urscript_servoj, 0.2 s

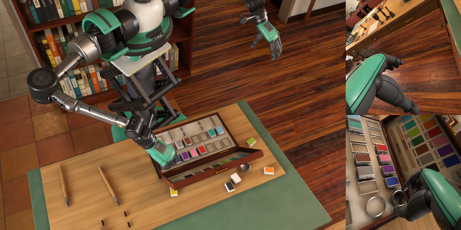R joints 110 83 -117 112 82 -42 10, 487 -324 49, -4 1 -100, 93 37 -3, 24, tips 14 19 125, 15 72 125, 6 45 63, -10 43 56, -22 42 51. L joints 94 94 -83 128 70 -63 39, 449 342 148, 1 0 -100, -100 -1 -1, 96, tips 15 12 123, 21 -106 124, 4 -106 125, -13 -107 122, -28 -104 102. Torso joints 243. Base. Camera 903 -722 1075, -42 44 -79, 72 69 0
servoj([1.9247, 1.4498, -2.0335, 1.9543, 1.4277, -0.7272, 0.1770]) # right
rq_move(190) # right
set_thumb([0.014, 0.019, 0.125]) # right
set_index([0.015, 0.072, 0.125]) # right
set_middle([0.006, 0.045, 0.063]) # right
set_ring([-0.010, 0.043, 0.056]) # right
set_little([-0.022, 0.042, 0.051]) # right
servoj([1.6324, 1.6433, -1.4410, 2.2350, 1.2158, -1.0917, 0.6866]) # left
rq_move(0) # left
set_thumb([0.015, 0.012, 0.123]) # left
set_index([0.021, -0.106, 0.124]) # left
set_middle([0.004, -0.106, 0.125]) # left
set_ring([-0.013, -0.107, 0.122]) # left
set_little([-0.028, -0.104, 0.102]) # left
set_torso([0.243])
set_base([0.000, 0.000, 0.0000])

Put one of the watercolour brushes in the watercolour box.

servoj([1.9552, 1.4875, -1.9958, 2.0055, 1.4356, -0.7953, 0.1858]) # right
rq_move(177) # right
set_thumb([0.014, 0.015, 0.125]) # right
set_index([0.015, 0.077, 0.125]) # right
set_middle([0.006, 0.043, 0.071]) # right
set_ring([-0.010, 0.040, 0.061]) # right
set_little([-0.022, 0.041, 0.055]) # right
servoj([1.6325, 1.6448, -1.4409, 2.2363, 1.2159, -1.0914, 0.6866]) # left
